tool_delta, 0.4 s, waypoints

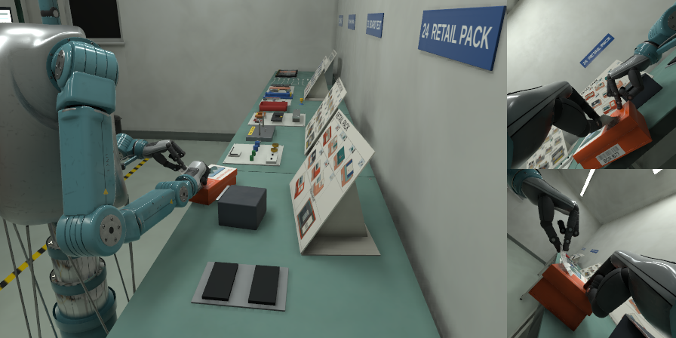R -154 473 1087, 23 69 68, 22 -72 66, 0, tips 21 44 81, 17 49 125, 6 43 74. L -228 443 1152, 74 66 -13, -64 75 15, 0, tips 15 -36 124, 18 -48 125, 7 -44 67. Base. Camera 537, 0 37 93, 100 1 0

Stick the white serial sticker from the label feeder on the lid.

R499504493501501499500t501501501i499505501m500500500 L500492493500500500501t501496499i501505498m500500500 B499499499
